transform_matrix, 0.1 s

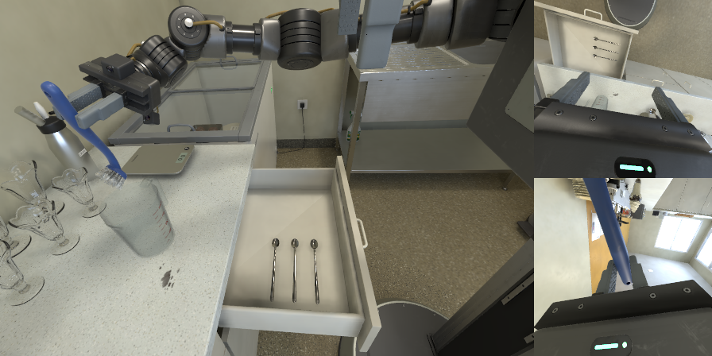R 755 -26 542, 22 97 -4, -92 19 -35, 24. L 388 8 626, 0 0 -100, 0 100 0, 110. Camera 443 273 678, 12 -75 -65, -99 -9 -8
right matrix: 0.329 -0.918 0.222 0.755 -0.117 0.194 0.974 -0.026 -0.937 -0.346 -0.044 0.542; gripper: 0.024
left matrix: -1.000 -0.001 -0.001 0.388 -0.001 1.000 0.000 0.008 0.001 0.000 -1.000 0.626; gripper: 0.110

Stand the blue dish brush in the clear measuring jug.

right matrix: 0.329 -0.918 0.222 0.754 -0.117 0.194 0.974 -0.027 -0.937 -0.347 -0.044 0.530; gripper: 0.000
left matrix: -1.000 -0.001 0.000 0.387 -0.001 1.000 0.000 0.008 0.000 0.000 -1.000 0.626
